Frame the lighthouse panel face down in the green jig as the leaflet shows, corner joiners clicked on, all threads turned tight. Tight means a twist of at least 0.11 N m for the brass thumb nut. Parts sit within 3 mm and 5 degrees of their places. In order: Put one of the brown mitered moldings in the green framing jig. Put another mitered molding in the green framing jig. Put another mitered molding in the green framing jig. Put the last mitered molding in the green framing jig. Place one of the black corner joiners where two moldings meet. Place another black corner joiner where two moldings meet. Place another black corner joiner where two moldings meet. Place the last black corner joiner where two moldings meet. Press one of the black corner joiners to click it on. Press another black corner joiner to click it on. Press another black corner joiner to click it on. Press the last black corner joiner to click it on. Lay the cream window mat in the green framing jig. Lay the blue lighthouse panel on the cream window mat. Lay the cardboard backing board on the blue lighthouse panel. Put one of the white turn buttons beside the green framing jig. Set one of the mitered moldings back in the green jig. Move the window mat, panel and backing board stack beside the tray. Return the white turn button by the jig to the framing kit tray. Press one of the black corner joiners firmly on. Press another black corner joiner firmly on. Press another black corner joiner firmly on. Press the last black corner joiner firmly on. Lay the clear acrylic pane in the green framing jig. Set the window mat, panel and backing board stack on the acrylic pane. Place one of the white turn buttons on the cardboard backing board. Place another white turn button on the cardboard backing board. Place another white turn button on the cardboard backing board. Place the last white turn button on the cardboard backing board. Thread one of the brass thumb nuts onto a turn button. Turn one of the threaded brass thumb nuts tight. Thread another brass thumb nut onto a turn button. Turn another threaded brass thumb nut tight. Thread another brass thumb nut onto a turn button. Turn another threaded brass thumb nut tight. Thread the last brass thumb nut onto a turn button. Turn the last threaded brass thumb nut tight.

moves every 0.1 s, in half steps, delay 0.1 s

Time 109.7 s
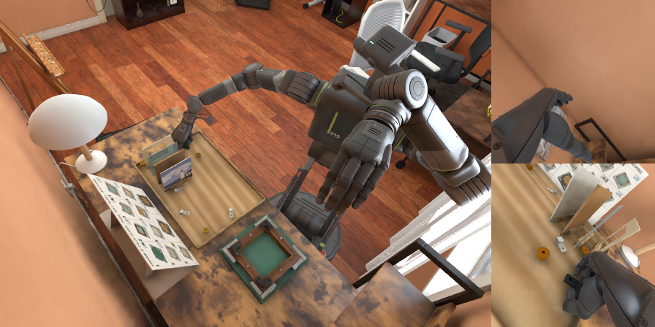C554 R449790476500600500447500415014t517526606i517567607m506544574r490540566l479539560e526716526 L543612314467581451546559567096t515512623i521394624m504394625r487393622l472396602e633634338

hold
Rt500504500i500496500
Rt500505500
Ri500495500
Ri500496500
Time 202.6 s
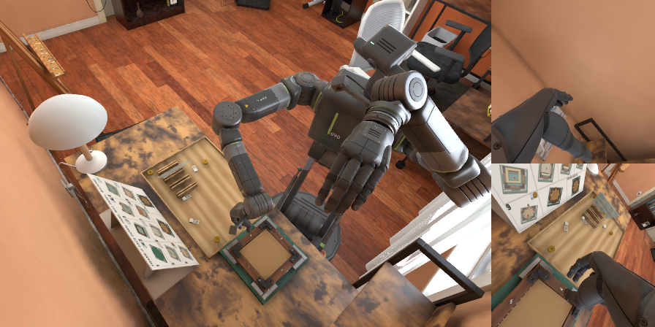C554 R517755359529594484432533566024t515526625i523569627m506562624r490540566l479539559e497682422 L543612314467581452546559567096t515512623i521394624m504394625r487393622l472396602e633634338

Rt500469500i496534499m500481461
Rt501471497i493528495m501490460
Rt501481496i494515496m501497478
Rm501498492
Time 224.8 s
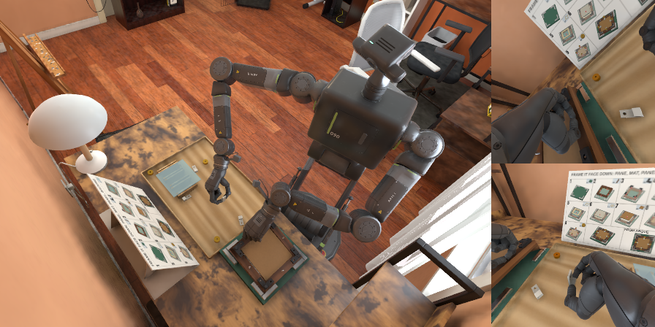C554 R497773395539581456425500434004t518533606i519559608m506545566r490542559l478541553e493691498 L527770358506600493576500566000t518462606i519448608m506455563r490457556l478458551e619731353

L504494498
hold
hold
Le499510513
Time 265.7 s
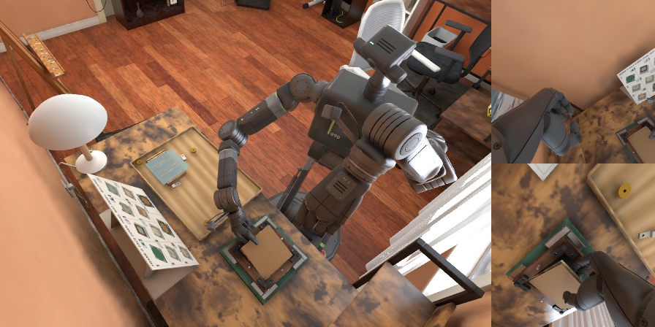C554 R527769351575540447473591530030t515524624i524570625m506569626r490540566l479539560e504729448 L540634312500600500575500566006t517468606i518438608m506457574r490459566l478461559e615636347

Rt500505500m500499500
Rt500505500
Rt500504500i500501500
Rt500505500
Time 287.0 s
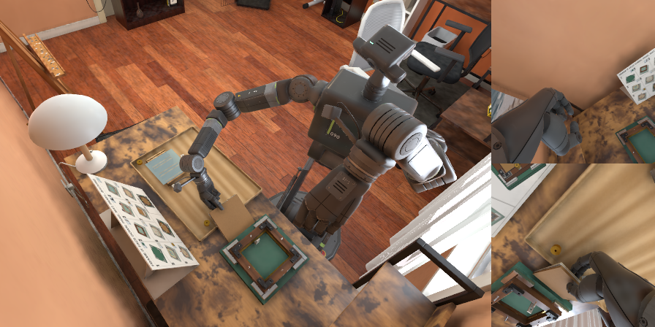C554 R495774387577533446475594522012t515541624i522569624m506568625r490543556l478542551e498721479 L540634312500600500575500566006t517468606i518438608m506457574r490459566l478461559e616636347

Rt500485501i501508501m501507500r500499503l500499503
Rt500488500i501506501m501506500r500498506l501498506
Rt500494500r500499504l500499503
Ri500502500r500500504l500500503
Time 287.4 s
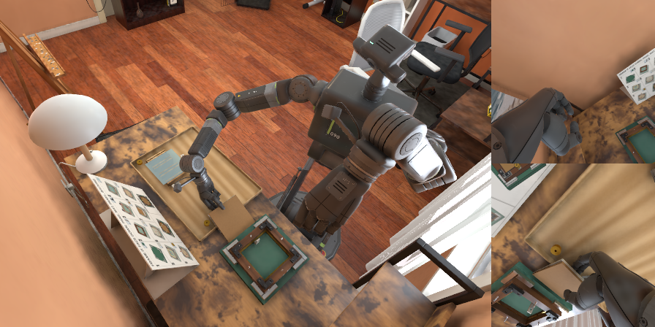C554 R495774387577533446475594522036t515526624i524577625m507577625r490541562l478540556e498721479 L540634312500600500575500566006t517468606i518438608m506457574r490459566l478461559e616636347

Rm500499500r500500502l500500502
Rm500498500r500500502
Ri500499500r500500502
Ri500498500m500497500r500500502l501500501
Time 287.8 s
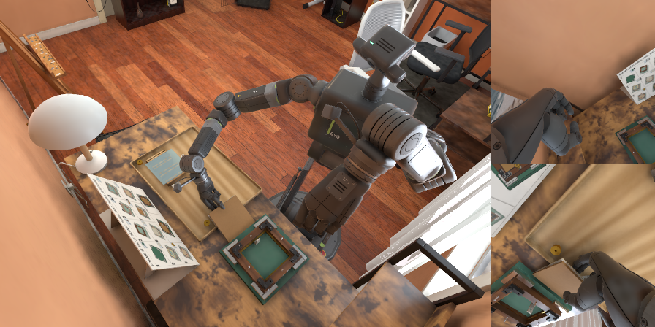C554 R495774387577533446475594522037t515525624i523578625m507576625r490541565l478540558e498721479 L540634312500600500575500566006t517468606i518438608m506457574r490459566l478461559e616636347

Ri500497500r500499501
Ri500496500m500497500r500499501l500499501
R503502500509504502500i500495500
R501508498516506506500
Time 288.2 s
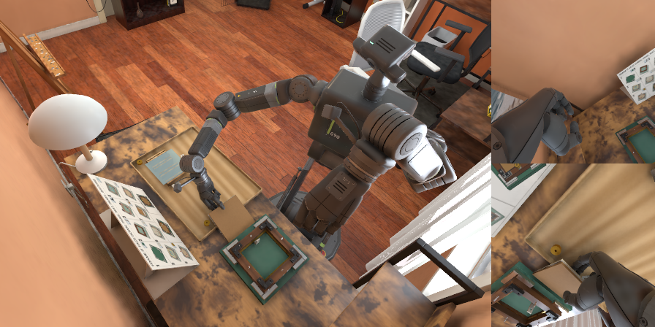C554 R495774387576535446474594524034t515525624i523574625m507574625r490540566l478539560e498721479 L540634312500600500575500566006t517468606i518438608m506457574r490459566l478461559e616636347

R503510497521504510500i500497500
R505510497519502514500
R505510497517500514500
R505510497514500512500m500501500
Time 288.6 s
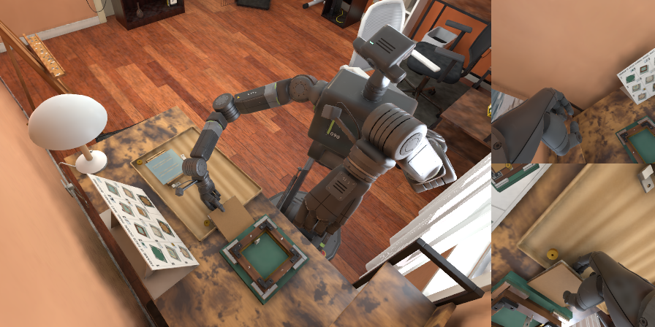C554 R495777387572548450468587536033t515525624i523572625m507573625r490540566l478539560e497720476 L540634312500600500575500566006t517468606i518438608m506457574r490459566l478461559e616636347

R504508498512500511500i500499500
R504508498511500509500m500499500
R499506504508500507500i500498500m500497500
R495502509506500505500
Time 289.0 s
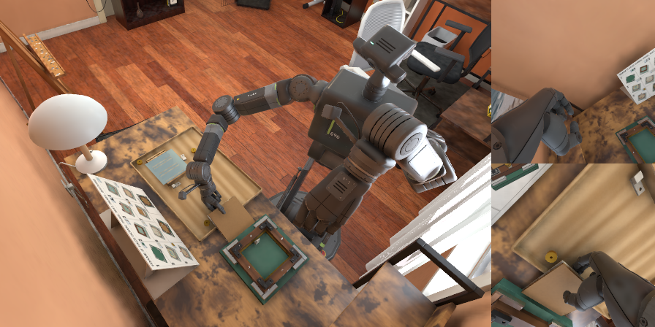C554 R495779387569555453463583542031t515525624i523570625m507571625r490540566l478539560e497721473 L540634312500600500575500566006t517468606i518438608m506457574r490459566l478461559e616636347

R490500515m500499500
R488496516503500503500
R487496518503500503500
R488494516
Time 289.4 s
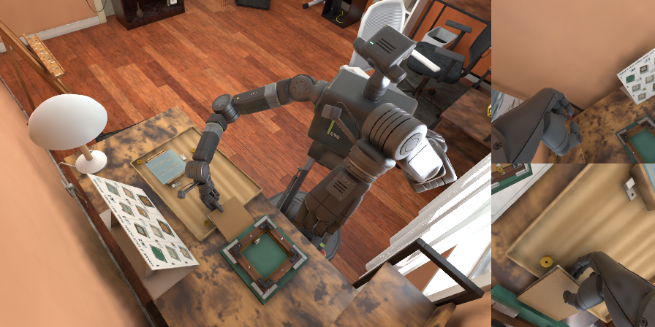C554 R492780390568558455461581544030t515525624i523569625m507570625r490540566l478539560e496719474 L540634312500600500575500566006t517468606i518438608m506457574r490459566l478461559e616636347

R488484516503500503500m500499500
R490472515
R491460513
R492458512502500501500
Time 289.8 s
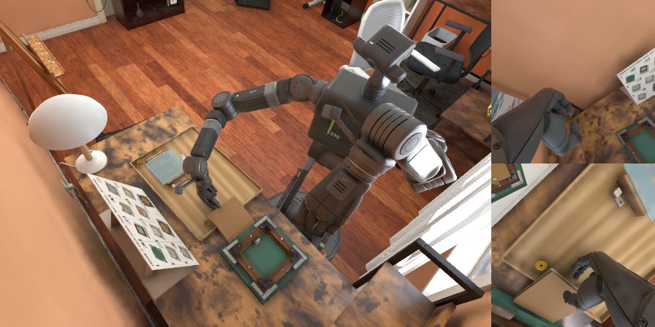C554 R489775393567559455460579546029t515525624i523569625m507569625r490540566l478539560e495717477 L540634312500600500575500566006t517468606i518438608m506457574r490459566l478461559e616636347

R495470509
hold
hold
R503496500
hold
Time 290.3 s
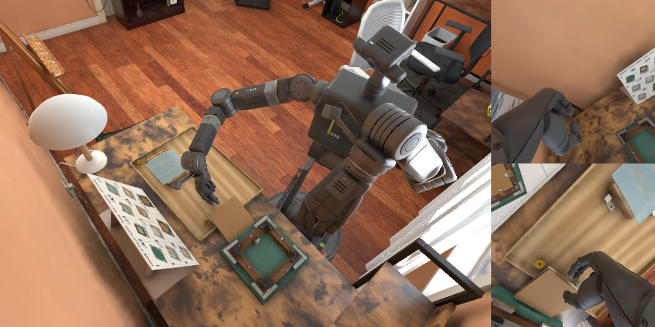C554 R489772394567560456460579546029t515525624i523569625m507569625r490540566l478539560e494715478 L540634312500600500575500566006t517468606i518438608m506457574r490459566l478461559e616636347

Rt500499500i500502500
Rt500492501i499510502m499492495
Rt500480502i496522502m498481480
Rt500470500i495528500m499476462
Rt501472497i495524496m501484463
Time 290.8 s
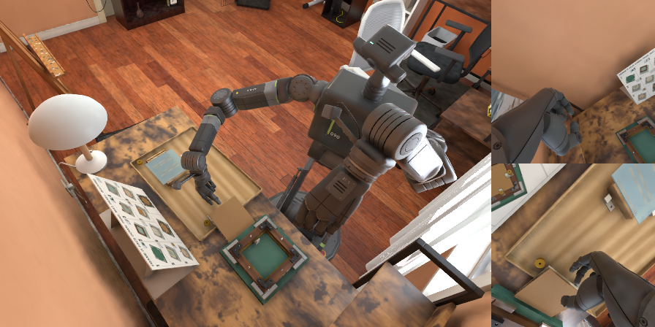C554 R489772394567560456460579546050t515505626i520592627m505548602r490540566l478539560e494715478 L540634312500600500575500566006t517468606i518438608m506457574r490459566l478461559e616636347

Ri495513496m501495473
Rm501500488
Rm500500495
Rm500500498
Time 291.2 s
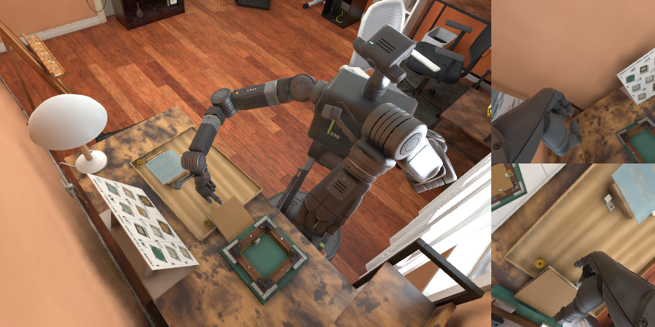C554 R489772394567560456460579546069t516488623i515601625m506543575r490540566l478539560e494715478 L540634312500600500575500566006t517468606i518438608m506457574r490459566l478461559e616636347

hold
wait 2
R511478494500494506500t500509501i500498500
R517460486504488511500t500515501i500492500
R527464476504478517500t500515499i500491500
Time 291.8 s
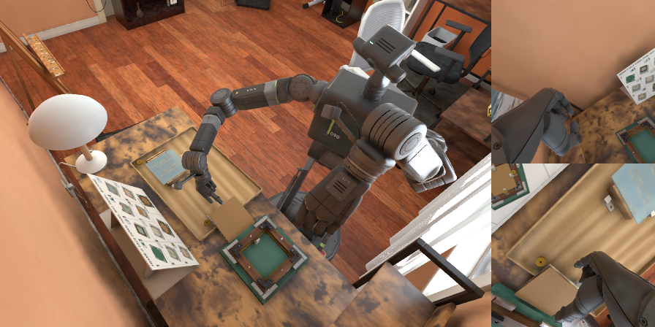C554 R489770393567561458457578545062t516493624i515598626m506543574r490540566l478539560e494715477 L540634312500600500575500566006t517468606i518438608m506457574r490459566l478461559e616636347

R536482468506472521500t500512493i500493498
R542494465504468522500t500513485i500492490
R540494463503468524500t500510485i501489482
R542494465500468524500t501510490i501490485
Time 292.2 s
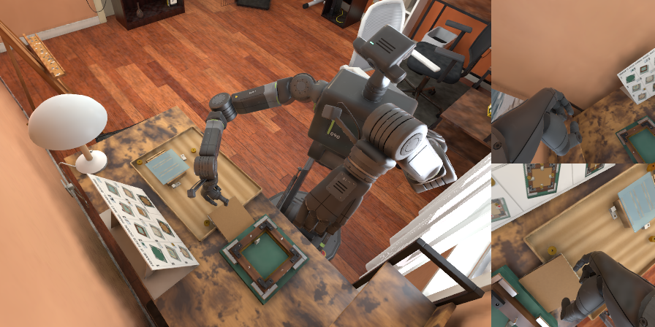C554 R496767388564572473438569538036t516513613i515584620m506543574r490540566l478539560e493715471 L540634312500600500575500566006t517468606i518438608m506457574r490459566l478461559e616636347

R543494466499470526500t501510496i501491492
R542496467497470524500t501507498i501490498
R543496466497468524500i500495499
R543496466497468524500t500501500i501495500e503500463
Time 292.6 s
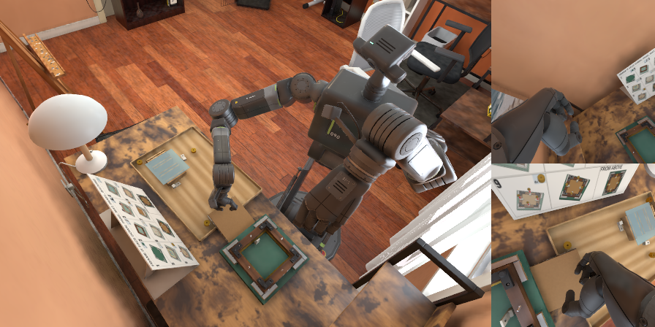C554 R503767381555582485421557522019t517523606i517571608m506543574r490540566l478539560e494717463 L540634312500600500575500566006t517468606i518438608m506457574r490459566l478461559e616636347

R543496466495468524500
R542496467493468523500t500501500
R542496467492470522500t500502500
R542496467490470521500t500502499i500497499m500500499r500500499l501500499
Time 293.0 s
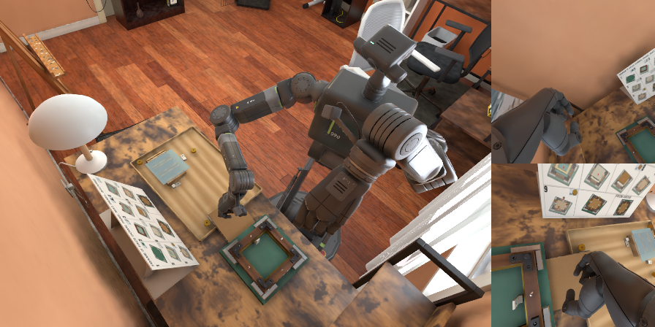C554 R512767374542591494409542498015t517525606i518567608m506543574r490540566l478539560e496718454 L540634312500600500575500566006t517468606i518438608m506457574r490459566l478461559e616636347

R543496469489468522500t500501500i500499500m500501500r499500500l501500500
R543496469487468521500t500501500i500498500m500501500r499500500 L504498501
R543496469486468519500i499501500m500500501r500500501
R540496469486470519500
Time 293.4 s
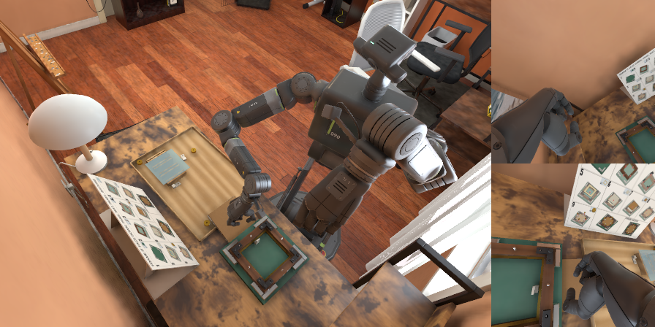C554 R519766367530595494407528475013t517527606i517566608m506544574r490540566l479539560e497719449 L540634312500600500575500566006t517468606i518438608m506457574r490459566l478461559e616636347

R542498470483470520500i500501500
R542498470481468518500
R542498470481468515500e504502490
R541496472481470515500
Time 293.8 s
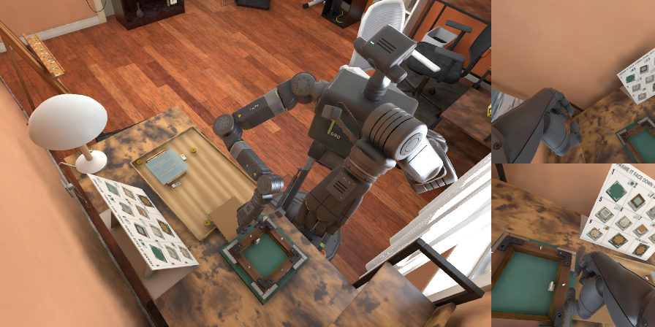C554 R527767360520597488413512452013t517527606i517567608m506544575r490540567l479539560e499721447 L540634312500600500575500566006t517468606i518438608m506457574r490459566l478461559e616636347

R539502473483470514500
R530524481486478509500
R518544489490488505500
R507534495496494502500
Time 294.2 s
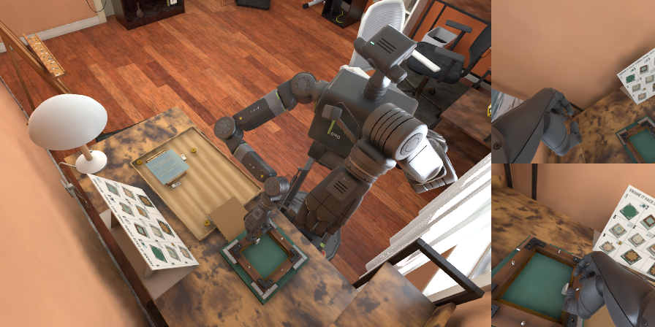C554 R532771356515597482421501439013t517527606i517567608m506544575r490540567l479539560e500723446 L541634312500600500575500566006t517468606i518438608m506457574r490459566l478461559e616636347

R504514498
hold
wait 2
R500512503
R499524502499498502500
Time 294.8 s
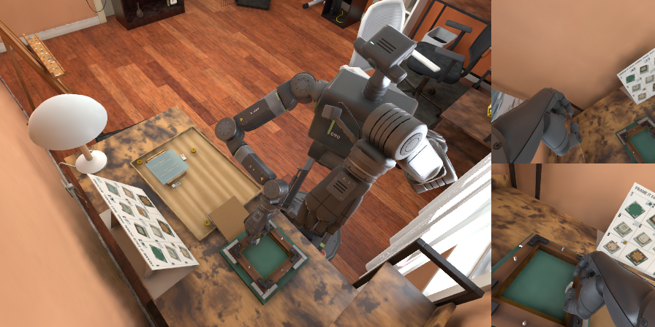C554 R532773355515597481422500438013t517527606i517567608m506544575r490540567l479539560e501724447 L540634312500600500575500566006t517468606i518438608m506457574r490459566l478461559e616636347

R499528502
R502522501500498500500
R502518501
R503516500e500500500
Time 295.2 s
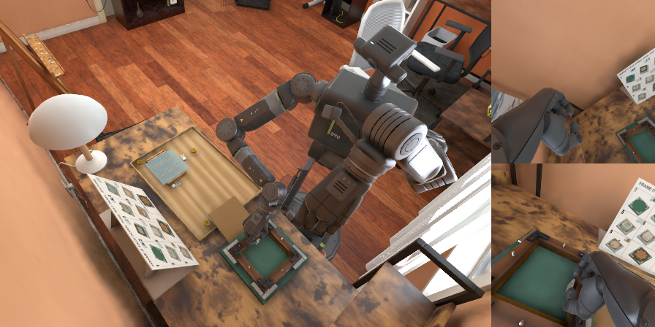C554 R532779356515597481423500437013t517527606i517567608m506544575r490540567l479539560e502726448 L540634312500600500575500566006t517468606i518438608m506457574r490459566l478461559e616636347

hold
R503502500
hold
R502498501t500502500i500497500
Rt500505500i500495500
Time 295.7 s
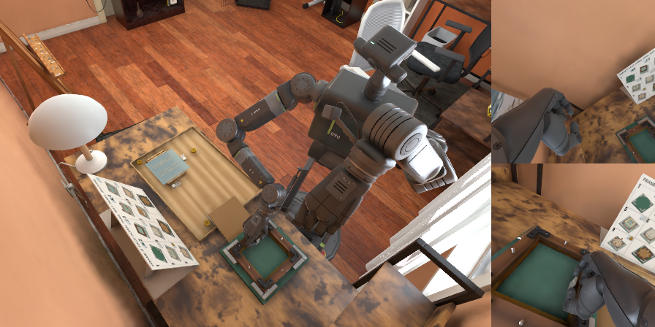C554 R532781356515597481423500437013t517527606i517567608m506544575r490540567l479539560e502726448 L540634312500600500575500566006t517468606i518438608m506457574r490459566l478461559e616636347

hold
Ri501495500
Ri501495500
Rt501502500i501495500
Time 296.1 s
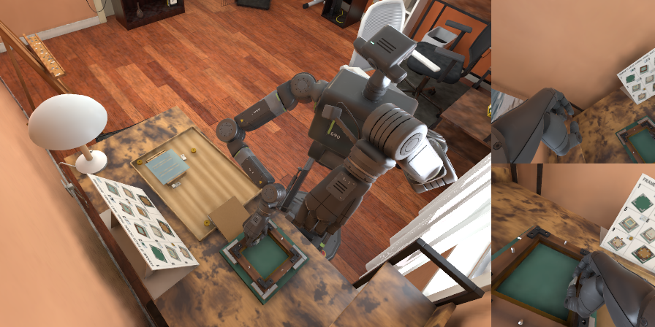C554 R532781356515597481423500437006t517531606i518562608m506543574r490540567l479539560e502726448 L540634312500600500575500566006t517468606i518438608m506457574r490459566l478461559e616636347

Rt501499499i500499499r500500499
Rt501502498i500498498m500500498r500500498l500501498
Rt500504497i500496497m500500497r500500497l501500497
Rt500504498m500500497r500500497l501500497
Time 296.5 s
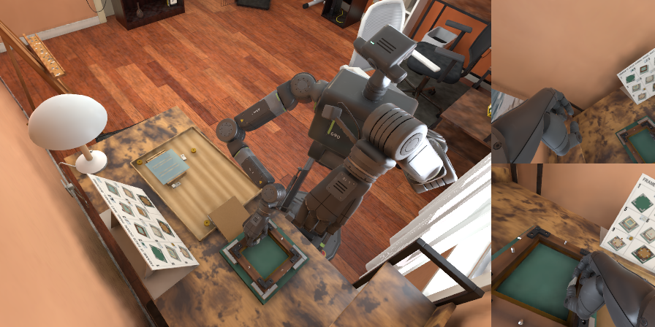C554 R532781356515597481423500437005t518532605i518559607m506544573r490540565l479539558e502726448 L540634312500600500575500566006t517468606i518438608m506457574r490459566l478461559e616636347

Rt500504499i501494498m500500497r500500497l501500497
Rm500500497r500500497
Rm500500497r500500497l500500498
Rm500500497r500500497l500500498
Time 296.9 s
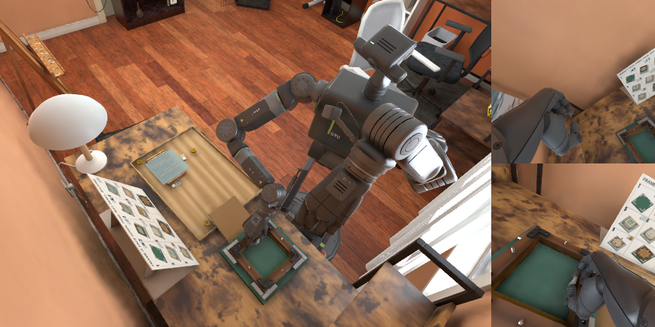C554 R532781356515597481423500437004t518533606i518560608m506544569r490540561l479539555e502726448 L540634312500600500575500566006t517468606i518438608m506457574r490459566l478461559e616636347

R503490500
R503474500m500500497r500501497l500501498
R504462498
R503458500m500500497
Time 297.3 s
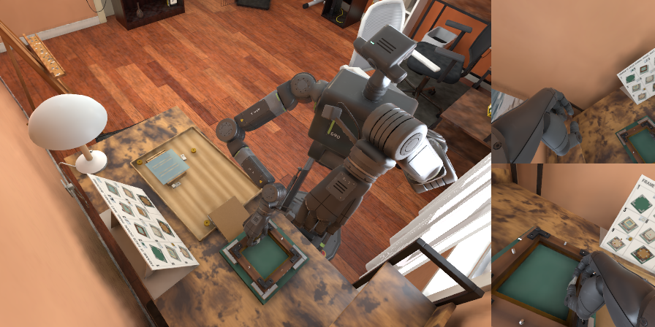C554 R532778356515597481423500437004t518533606i518560608m506544566r490540558l479540552e501725447 L540634312500600500575500566006t517468606i518438608m506457574r490459566l478461559e616636347

R503458500
R503458500m500501498r499501499l500501499
R504466498
R503482500
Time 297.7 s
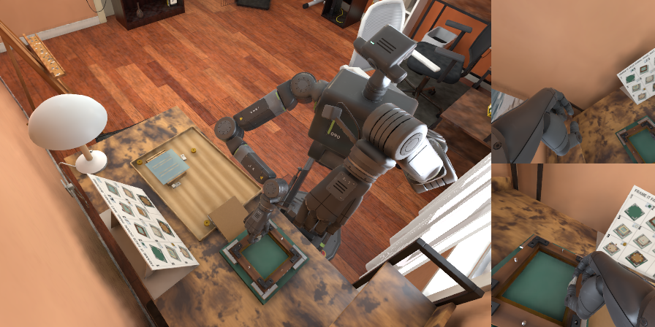C554 R532770355515597481423500437004t518533606i518560608m506544563r490541557l478541551e500723446 L540634312500600500575500566006t517468606i518438608m506457574r490459566l478461559e616636347

Rr500502499
hold
hold
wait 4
R496470507502498501500e489482498
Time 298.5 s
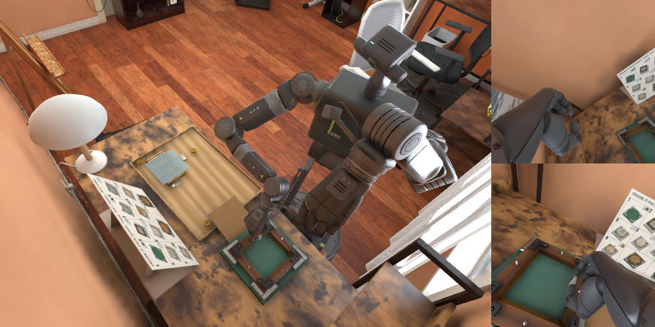C554 R532769355515597481423500437004t518533606i518560608m506545563r490543556l478541551e500722446 L540634312500600500575500566006t517468606i518438608m506457574r490459566l478461559e616636347

R487446518505496507500e479468503
R462452541512492513500e472458520
R443478562520490520500e469458542
R429494579526488525500e468458555
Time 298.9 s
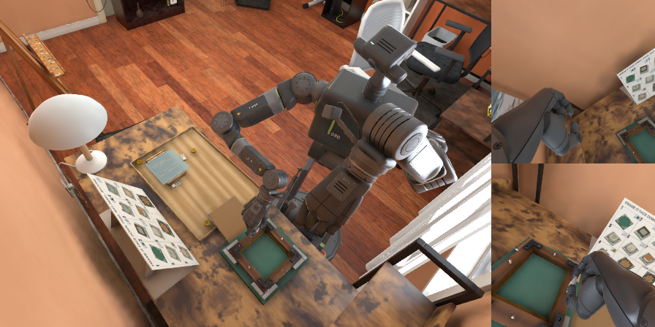C554 R527761361510599487425499434004t518533606i518560608m506545563r490543556l478541551e497717448 L541634312500600500575500566006t517468606i518438608m506457574r490459566l478461559e616636347

R430498580526486525500e474460557
R429500581526484525500e477458560
R429498579524486527500
R430500580523486528500
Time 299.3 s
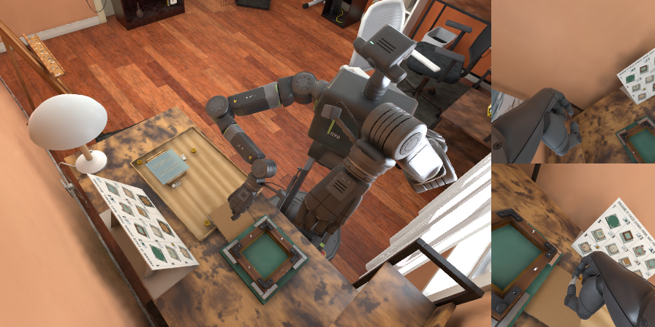C554 R510761380490599507433499426004t518533606i518560608m506545563r490543556l478541551e490707463 L540634312500600500575500566006t517468606i518438608m506457574r490459566l478461559e616636347

R429498579522486530500
R430498580522486530500
R429500581522486530500
R429502581522486530500t499504498l500501500
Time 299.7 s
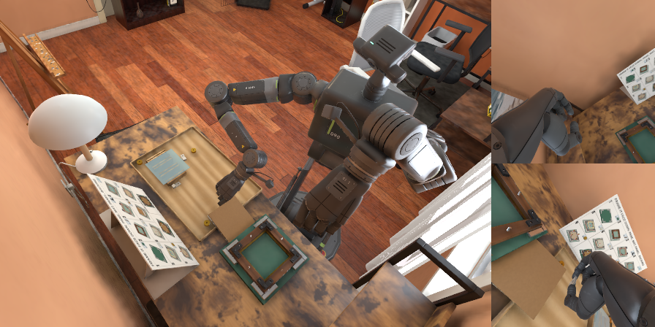C554 R494761396470593519441498419004t518533606i518560608m506545563r490543556l478541551e489701477 L540634312500600500575500566006t517468606i518438608m506457574r490459566l478461559e616636347

R430502580521486531500
R433510580519486530500
R438524574518486529500
R458556551511492520500e506496524
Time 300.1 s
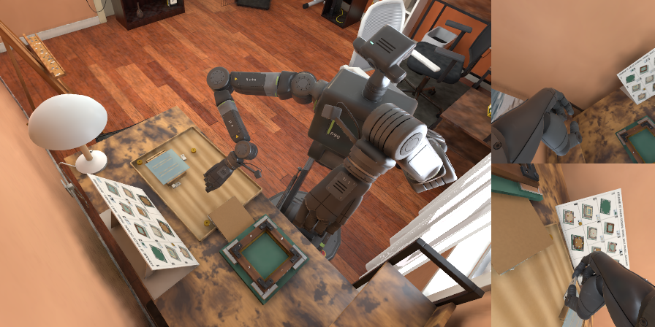C554 R480764412449582527450498413004t517533606i518560608m506545563r490543556l478542551e491696490 L540634312500600500575500566006t517468606i518438608m506457574r490459566l478461559e616636347

R478580526505496512500
R493580508
R502564501
R503548500
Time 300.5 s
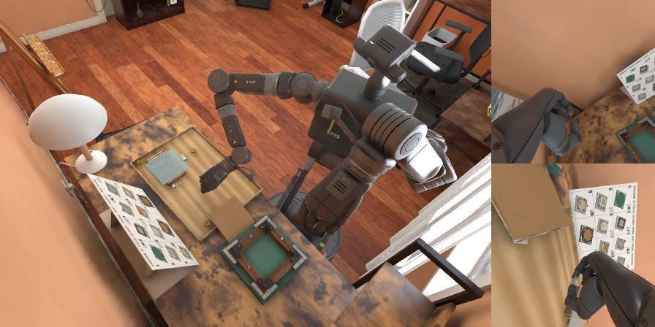C554 R476779416445578528452498413004t517533606i518560608m506545563r490543556l478542551e491700488 L540634312500600500575500566006t517468606i518438608m506457574r490459566l478461559e616636347

R503538500
R503522500
hold
hold
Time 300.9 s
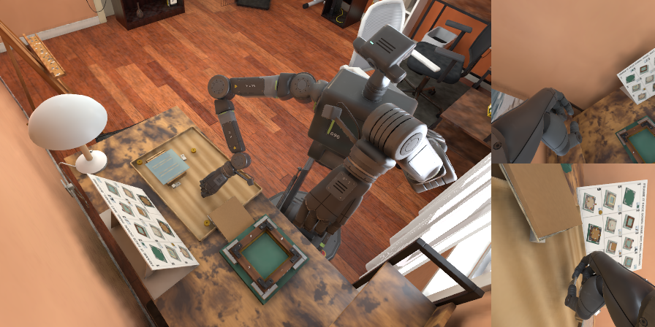C554 R476784416445578528452497413004t517533606i518560608m506545563r490543556l478542551e492703486 L540634312500600500575500566006t517468606i518438608m506457574r490459566l478461559e616636347

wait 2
R503504500
R503508500
R506512500
R507510498
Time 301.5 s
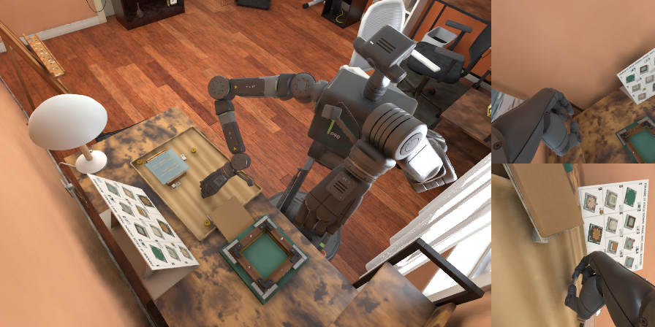C554 R476786415445578528452497413004t517533606i518560608m506545563r490543556l478542551e492704485 L540634312500600500575500566006t517468606i518438608m506457574r490459566l478461559e616636347

R507510498
R506508500
hold
hold
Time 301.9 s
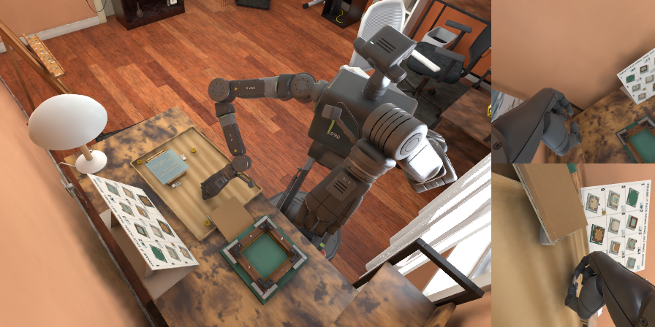C554 R477788415445578528452497413004t517533606i518560608m506545563r490543556l478542551e492705484 L540634312500600500575500566006t517468606i518438608m506457574r490459566l478461559e616636347

R503500500
hold
hold
Rt500502499i501496498
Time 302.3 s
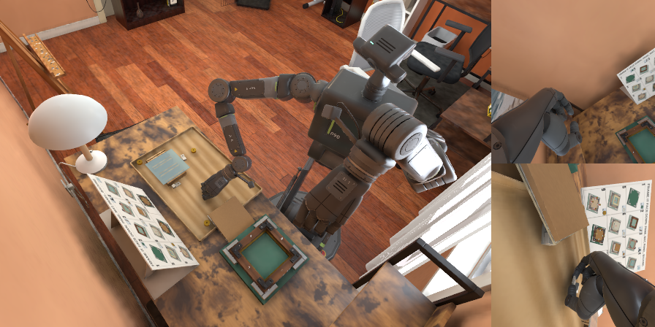C554 R477788415445578528452497413004t517533606i518560608m506545563r490543556l478542551e492706484 L540634312500600500575500566006t517468606i518438608m506457574r490459566l478461559e616636347

Rt501500500i500499500
Rt500499500i500501500
Rt500498500i500502500
R502496501t500497501i500502500
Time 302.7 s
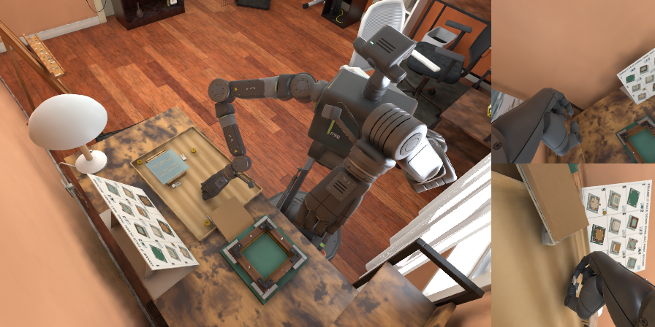C554 R477788415445578528452497413006t517532606i518561609m506545563r490543556l478542551e492706484 L540634312500600500575500566006t517468606i518438608m506457574r490459566l478461559e616636347

Rt500496501i500503500
Rt499496500i499506500m500499504r500498504l501498502
Rt500498499i499505499m500498507r500499504l500499503
Rt500499499m500499508r500498507l501498505
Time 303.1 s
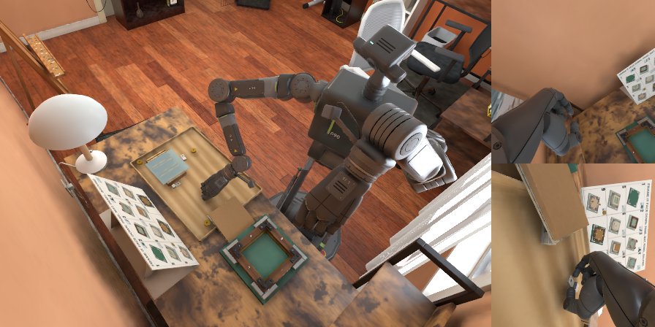C554 R477788415445578528452497413013t517527607i517567608m506543567r490542559l478541553e492706484 L540634312500600500575500566006t517468606i518438608m506457574r490459566l478461559e616636347

Rm500500506l500499504
Rm500501504r500501503
Ri500499500r500500502l500500502
Rm500500502r500500502
